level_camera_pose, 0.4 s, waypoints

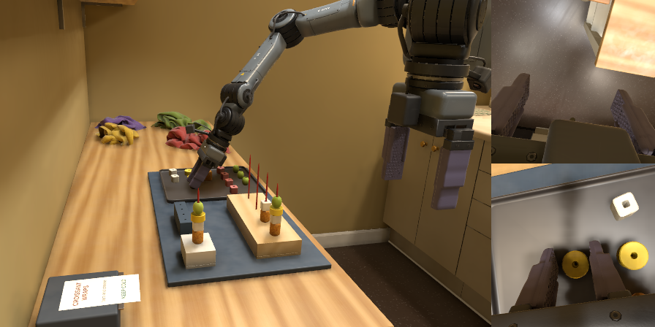R -134 435 1195, -48 87 -13, -27 0 96, 37. L 226 178 514, 0 100 0, -27 0 96, 94. Base. Camera 471, 1 30 95, 100 -4 0
R466609549452587487473500596037 L556544379500600500473500596094 B500500500

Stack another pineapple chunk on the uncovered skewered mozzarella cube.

R466609549452587487474500596031
